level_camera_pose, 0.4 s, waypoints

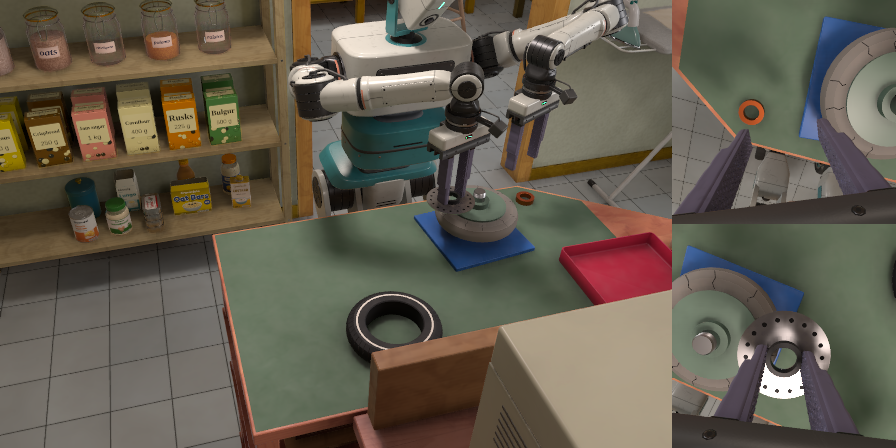R 254 805 1131, 0 100 0, -82 0 -57, 38. L 441 814 1291, 0 100 0, -76 0 -64, 72. Base. Camera 965, 1 62 79, 100 -1 0
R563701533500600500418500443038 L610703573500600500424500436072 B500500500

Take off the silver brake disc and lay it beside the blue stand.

R546710518500600500418500443028 L593702557500600500424500436072
